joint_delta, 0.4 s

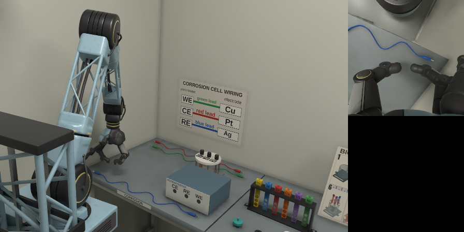R joints -7 25 15 121 -8 37 -73, 562 188 881, -4 2 -100, -18 98 2, 20, tips 0 -23 158, 30 124 157, 0 21 160, -30 124 157. Torso joints 434. Base. Camera -601 -666 1597, 86 40 -31, 44 -90 5

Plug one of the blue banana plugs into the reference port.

R540519573485463520305499t500500500i500500500m500501500r500500500 B500500500
